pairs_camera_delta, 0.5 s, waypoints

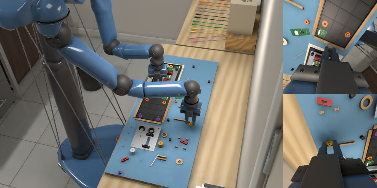R 244 134 1773, 7 71 70, -95 -16 26, 24. L 92 -53 1929, 7 71 70, -99 0 10, 12. Base. Camera 1400, -7 -71 -70

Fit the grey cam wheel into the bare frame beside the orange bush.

R: position x=+0 y=+0 z=+0 rotation rx=-0.1 ry=+0.1 rz=-0.3 | L: position x=-28 y=+37 z=+7 rotation rx=+0.9 ry=+9.3 rz=+9.7 grip=-4 | base forward=+0 left=+0 turn_left=+0.0
